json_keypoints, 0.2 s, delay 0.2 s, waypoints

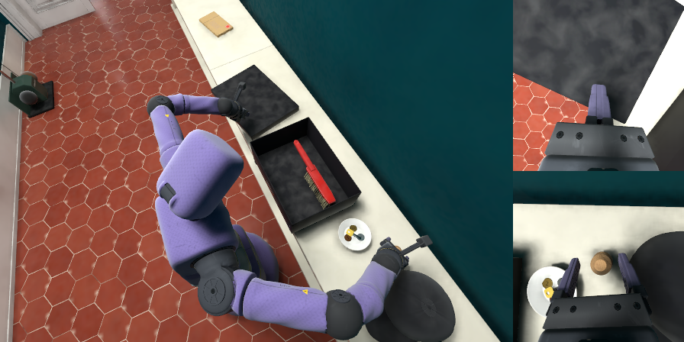R 549 -247 460, 61 11 -78, 17 -98 -1, 58. L 345 467 464, 49 30 -82, 52 -85 0, 0. Camera 190 -235 1296, 9 46 -88, 91 -40 -12
{"right": {"points": [476.3, -260.4, 554.5, 542.7, -208.5, 460.5, 556.2, -285.3, 460.0]}, "left": {"points": [286.9, 431.4, 563.0, 350.5, 458.6, 464.4, 340.1, 475.7, 464.5]}}

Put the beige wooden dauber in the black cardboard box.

{"right": {"points": [476.1, -260.7, 543.7, 547.4, -237.4, 449.5, 550.8, -257.4, 449.4]}, "left": {"points": [286.8, 431.9, 563.1, 350.6, 458.6, 464.5, 340.2, 475.7, 464.4]}}
